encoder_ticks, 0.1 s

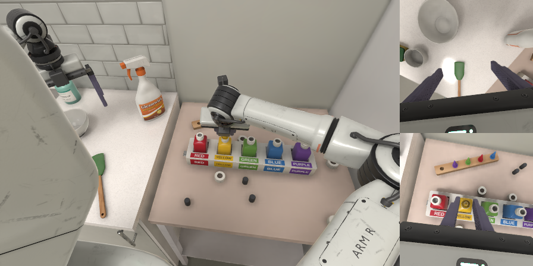R joints 109 42 -107 106 -104 71 -112, 566 -190 1004, 47 -1 -88, -2 -100 0, 33. L joints 110 38 -92 73 -78 104 -104, 537 261 1098, 0 0 -100, 64 -77 0, 128. Torso joints 369. Base. Camera 98 -192 1538, 64 12 -76, 12 -99 -6
3287,2531,834,3249,870,2853,770,33,3298,2481,998,2879,1162,3233,868,128,369,0,0,2048

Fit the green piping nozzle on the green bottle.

3287,2497,851,3164,902,2857,712,33,3297,2480,998,2876,1162,3233,866,128,369,0,0,2048
